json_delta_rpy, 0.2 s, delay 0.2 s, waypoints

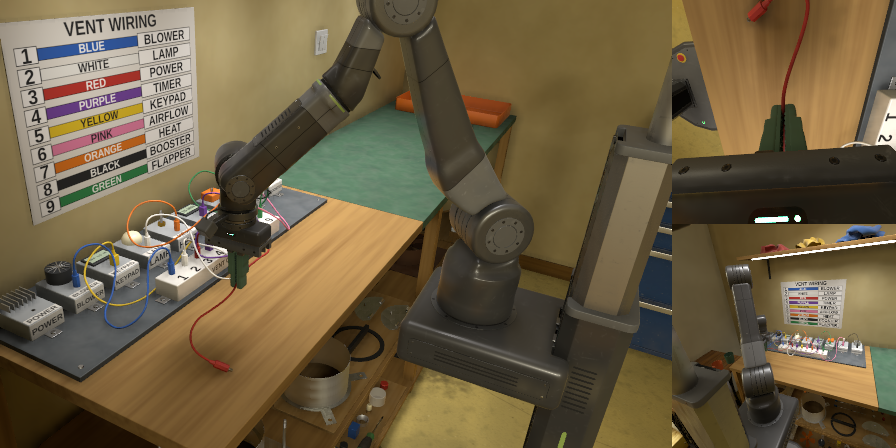R 460 217 125, 0 0 -100, 100 5 0, 2. Base. Camera -54 988 695, 35 -83 -43, -90 -42 7

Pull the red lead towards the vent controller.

{"arm": {"position": {"x": -0.8, "y": -42.8, "z": -46.8}, "rotation": {"roll": -0.2, "pitch": 0.0, "yaw": -0.2}, "grip": 0.00}, "base": {"forward": 0.7, "left": -0.9, "turn_left": 0.0}}
